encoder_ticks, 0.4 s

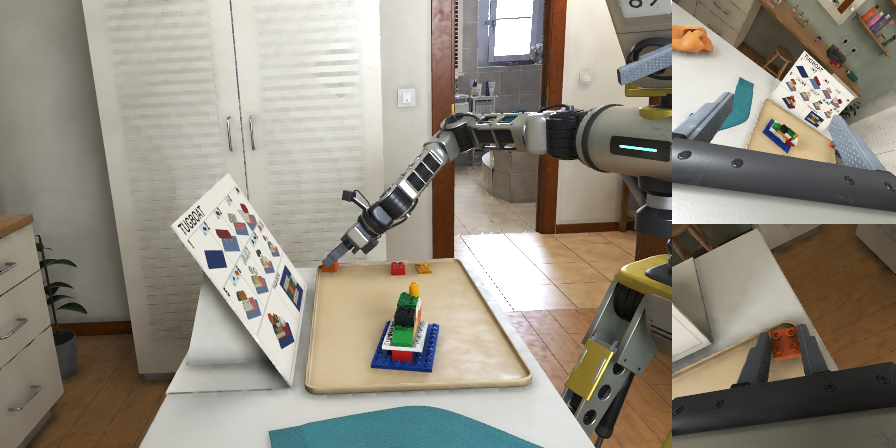R joints 85 79 -112 105 -155 55 95, 487 -499 834, 60 -45 -66, -60 -80 0, 30. L joints 31 89 22 139 -83 64 61, 360 232 1216, 84 -41 -36, -25 -87 42, 110. Torso joints 358. Base. Camera 935 713 1263, -35 -90 -26, -93 37 -5
3016,2948,775,3245,289,2675,3131,30,2404,3063,2296,3625,1101,2771,2738,110,358,0,0,2048

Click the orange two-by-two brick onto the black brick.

3024,2952,783,3257,301,2689,3117,0,2404,3062,2297,3625,1100,2772,2738,110,358,0,0,2048
